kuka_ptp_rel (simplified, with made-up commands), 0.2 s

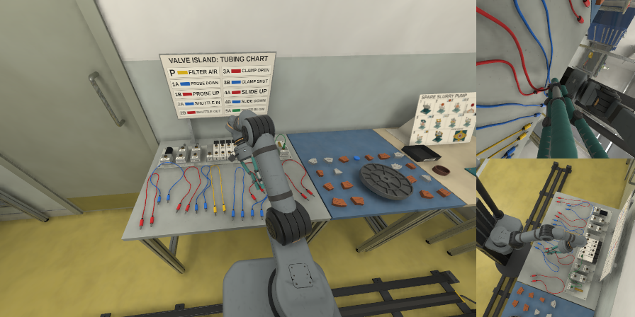R joints 1 -16 46 78 -58 136 -27, 433 26 57, -71 -32 -62, 6 -91 40, 14. Torso joints 593. Base. Head -5 44. Camera 22 162 631, 72 -6 -69, -9 -100 0

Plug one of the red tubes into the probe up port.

PTP_REL {A1 1.03, A2 0.67, A3 -8.80, A4 0.31, A5 -0.85, A6 2.53, A7 -2.31}
GRIP(0.5)
